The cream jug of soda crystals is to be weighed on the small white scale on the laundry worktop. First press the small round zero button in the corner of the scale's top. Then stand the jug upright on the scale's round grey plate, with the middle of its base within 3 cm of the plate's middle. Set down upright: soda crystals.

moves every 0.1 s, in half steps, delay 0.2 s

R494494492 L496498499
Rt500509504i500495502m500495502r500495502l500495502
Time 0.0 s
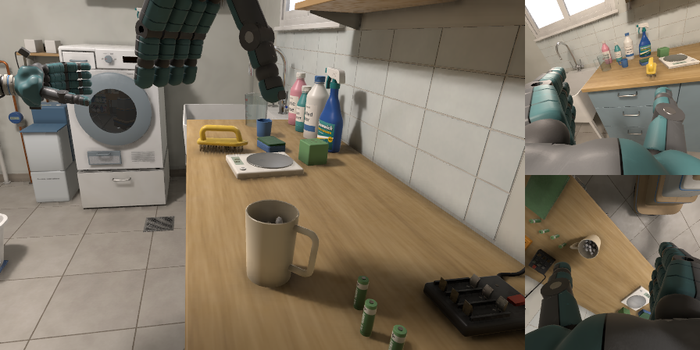C521 R482513372499600500417499556156t500404681i543593684m514593684r486593684l457593684e454423298 L356545533591507540538523410156t500597680i543407683m514407683r486407683l457407683e254529436

Rt500546513i500477509m500477509r500477509l500477509
Rt500589510i500449513m500449513r500449513l500449513 L498496499
Rt500623488i500438511m500438511r500438511l500438511
Rt500616471i500443504m500443504r500443504l500443504
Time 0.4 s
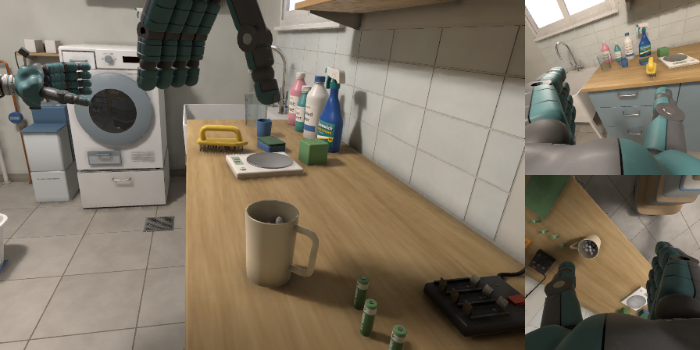C521 R482512372499600500417499555135t500420687i543582689m514582689r486582689l457582689e454423298 L356545533591508540538523410156t500597680i543407683m514407683r486407683l457407683e254529435

Ri500465500m500465500r500465500l500465500
Rt500540479i500489499m500489499r500489499l500489499
Rt500518490i500494499m500498500r500498500l500494499
Rt500513491i500482491m500480491r500480491l500482491
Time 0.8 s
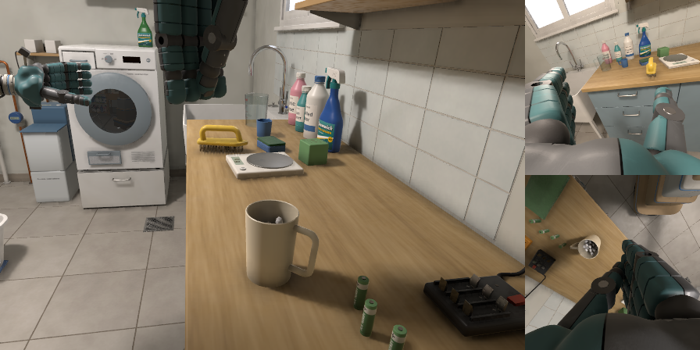C521 R482513372499600500417499555000t500517682i543530697m514530697r486530697l457530697e454424297 L357544533591508540538523410156t500597680i543407683m514407683r486407683l457407683e254529436

Rt500497496i500479473m500478474r500478474l500479473
Rt500486497i500478454m500481454r500481454l500478454
Rt500484498i500483453m500486455r500486455l500483453
Rt500482501i500480461m500484467r500484467
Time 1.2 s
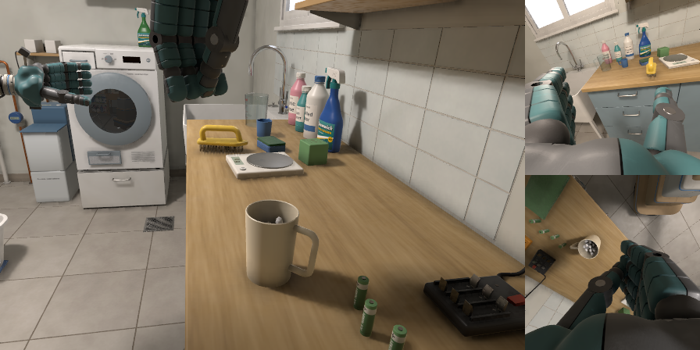C521 R482512372499600500417499555000t500517681i543526689m514526689r486526689l457526689e454424297 L357544533591508540538523410156t500597680i543407683m514407683r486407683l457407683e254529436

Rt500480507i500478472m500481473r500481473l500478472
Rt500483508m500484480r500484480
Rt500481511m500483482r500483482
R499492498t500481513i500480483m500490485r500490485l500480483
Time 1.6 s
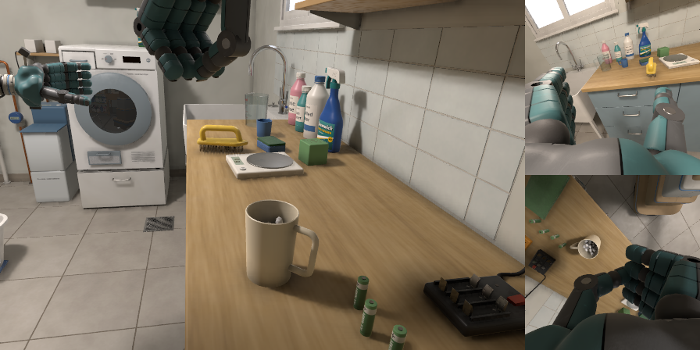C521 R482512372499600500417499555000t500520664i543531664m514531664r486531664l457531664e454424297 L357544533591508540538523410156t500597680i543407683m514407683r486407683l457407683e254529436

R504490509502498499500t500479515i500482485m500486486r500486486l500482485
R507492519505498497500i500486489l500486489
R510490525503498497500t500494504m500496496r500496496
R516488546505496497500t500498502m500498498r500498498
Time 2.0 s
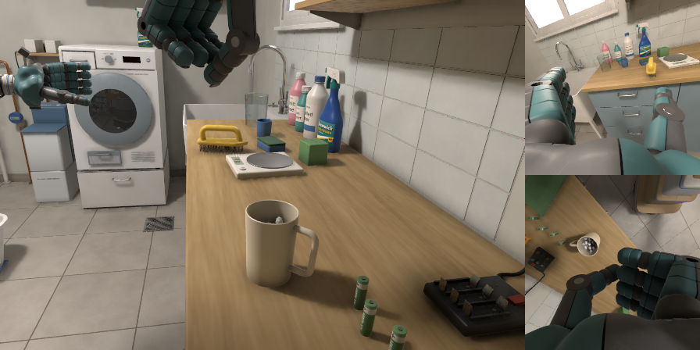C521 R483512374499600501416499555000t500503674i543516649m514516649r486516649l457516649e456434296 L357544533591508540538523410156t500597680i543407683m514407683r486407683l457407683e254529436

R523488568507494496500t500500502m500499499r500499499l500496498
R526490586510492494500t500502501m500499499r500499499
R526492596510490492500t500502501
R521498599510490492500t500501502
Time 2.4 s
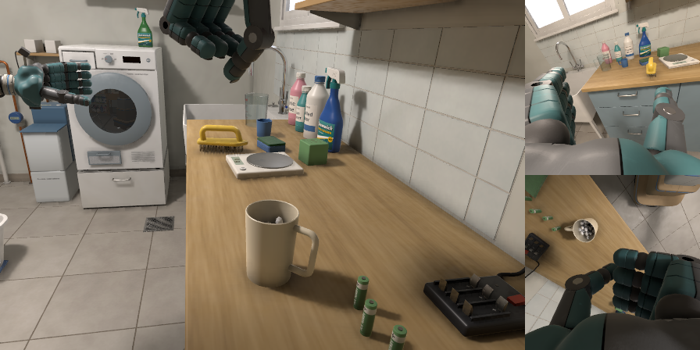C521 R489510386501600506414498551000t500499677i543511646m514511646r486511646l457511646e461459303 L357544533591508540538523410156t500597680i543407683m514407683r486407683l457407683e254529436

R516502602512492493500t500500502
R512508601512492493500t500499502m500499500r500499500
R506512599510492492500t500499502
R500520599510490492500
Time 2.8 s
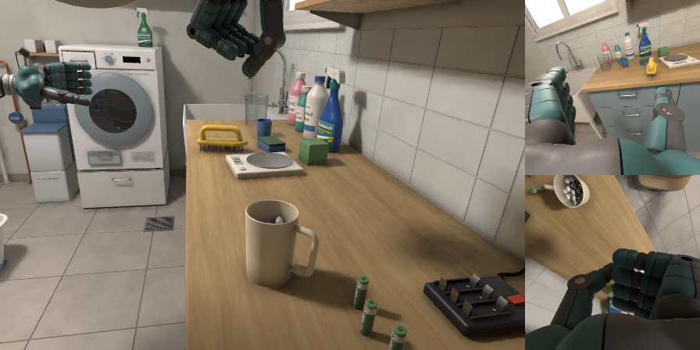C521 R494510408504599514411497545000t500500679i543511645m514511645r486511645l457511645e463480327 L357545533591508540538523410156t500597680i543407683m514407683r486407683l457407683e254529435

R496524598512490493500t500501501
R490530597512490493500
R486536596513492491500t500501500
R484544589513492491500
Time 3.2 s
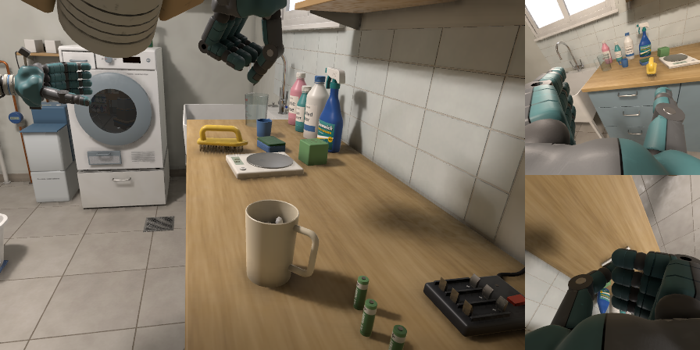C521 R494516430506597522408497539000t500499680i543510645m514510645r486510645l457510645e459490347 L357545533591508540538523410156t500597680i543407683m514407683r486407683l457407683e254529435

R486552583514490494500
R488564575514490494500
R488574567512492493500
R489584557512492493500
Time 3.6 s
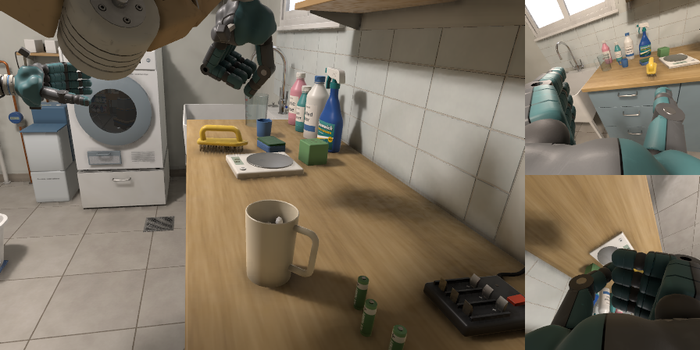C521 R491526450508595531405497532000t500500680i543509645m514509645r486509645l457509645e451498361 L356545533591508540538523410156t500597680i543407683m514407683r486407683l457407683e254529435

R492588545512490493500
R493594533514490494500
R496596524514492494500
R496590514510494494500
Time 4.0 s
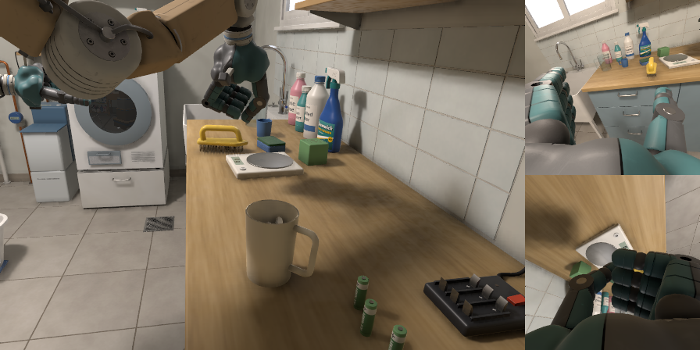C521 R489545462509592539403499525000t500500680i543509645m514509645r486509645l457509645e443506368 L356545533591508540538523410156t500597680i543407683m514407683r486407683l457407683e254529435

R498580508507496496500
R499566502
R499548498
R499528496
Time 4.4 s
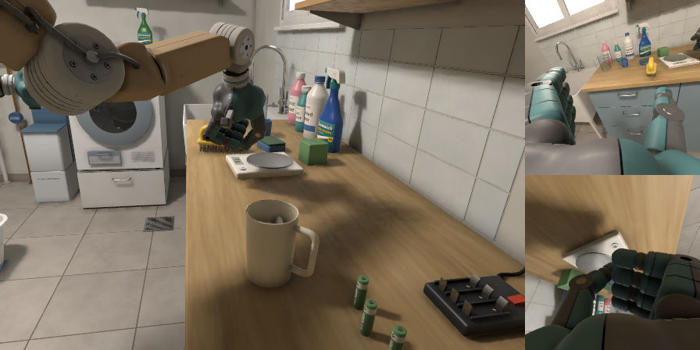C521 R489564466509589544402500521000t500500680i543509645m514509645r486509645l457509645e436512367 L356545533591508540538523410156t500597680i543407683m514407683r486407683l457407683e254529435

R499512496
hold
hold
hold
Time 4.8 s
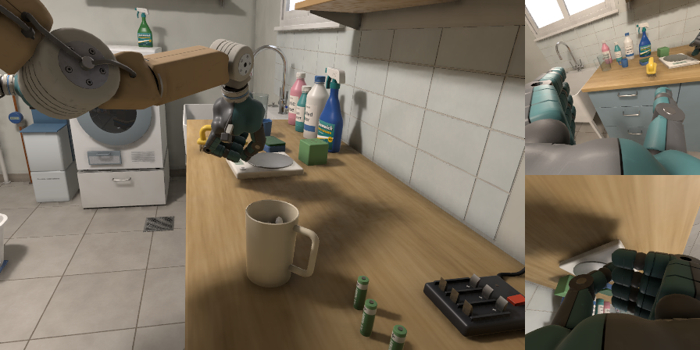C521 R489569466510589545402500521000t500500680i543509645m514509645r486509645l457509645e435514368 L356545533591507540538523410156t500597680i543407683m514407683r486407683l457407683e254529435

hold
R497496495
R497494495
R497494495
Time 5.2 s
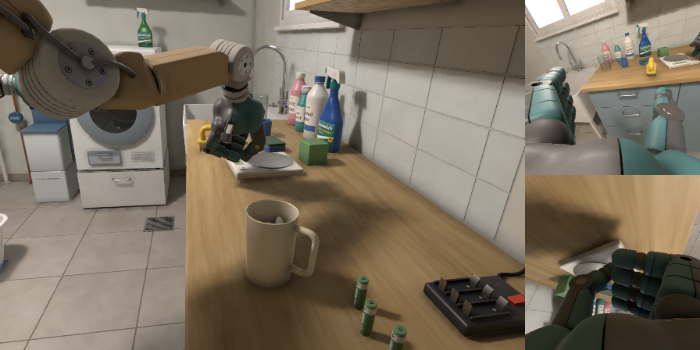C521 R489569466510589545402500521000t500500680i543509645m514509645r486509645l457509645e434514368 L356545533591507540538523410156t500597680i543407683m514407683r486407683l457407683e254529435

hold
hold
hold
R498496499
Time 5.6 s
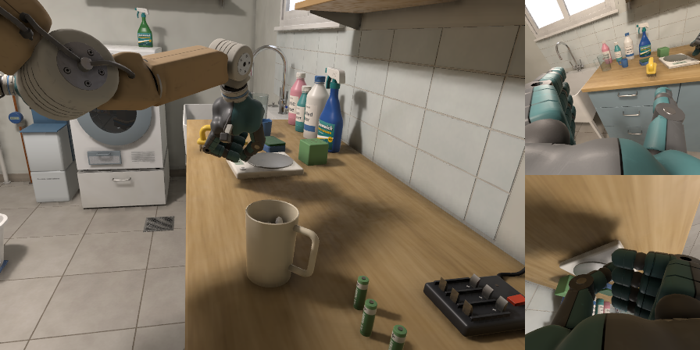C521 R489569466510589545402500521000t500500680i543509645m514509645r486509645l457509645e434514367 L356545533591507540538523410156t500597680i543407683m514407683r486407683l457407683e254529435

R497500503
R496502505
R496504505
R497504503
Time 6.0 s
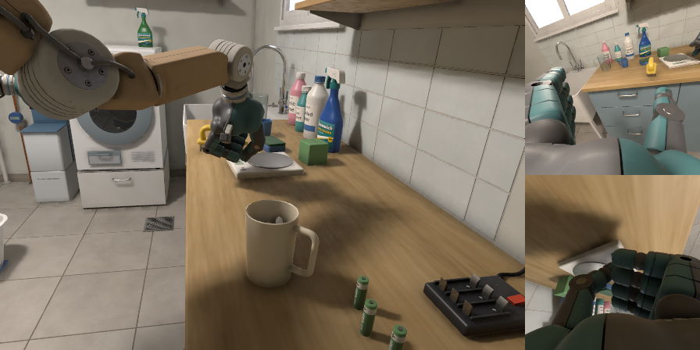C521 R489570466510589545402500521000t500500680i543509645m514509645r486509645l457509645e434514367 L356545533591507540538523410156t500597680i543407683m514407683r486407683l457407683e254529435

R497504503
R497504503
R498506501
R498508499
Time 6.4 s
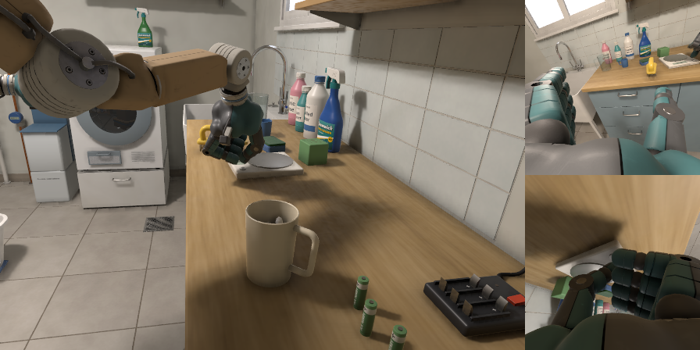C521 R488571468510589545402500521000t500500680i543509645m514509645r486509645l457509645e434514369 L356545533591507540538523410156t500597680i543407683m514407683r486407683l457407683e254529435

R498506499
R498506499
R498506499
R499508498
